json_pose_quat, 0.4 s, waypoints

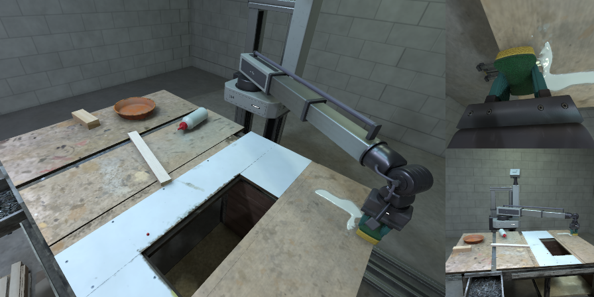R 474 747 20, 0 0 -100, 0 -100 0, 39. Camera 1059 650 552, -62 -50 -60, -66 75 6
{"arm": {"position": [0.474, 0.747, 0.020], "rotation": [0.002, 1.000, -0.002, -0.001], "gripper": 0.039}}

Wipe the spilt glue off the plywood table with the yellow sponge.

{"arm": {"position": [0.436, 0.750, 0.020], "rotation": [0.001, 1.000, -0.001, -0.002]}}
